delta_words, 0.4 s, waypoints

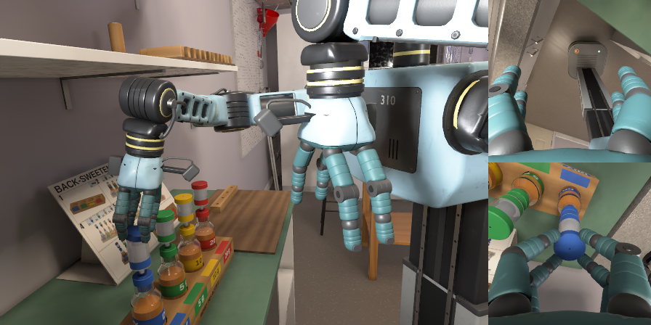R -198 232 497, -22 98 -2, 7 0 -100, 21, tips 19 -18 130, 19 19 130, -19 18 130, -19 -18 130. L 98 154 350, 0 100 0, -26 0 96, 112, tips 19 66 131, 19 -66 131, -19 -66 131, -19 66 131. Base. Camera 485, -2 25 97, 100 6 0

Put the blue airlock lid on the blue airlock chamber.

R left 4 down 5 near 1 tipright 4 close 15t499509498i502484494m502485494r502515494 L right 0 tipaway 0 B500500500
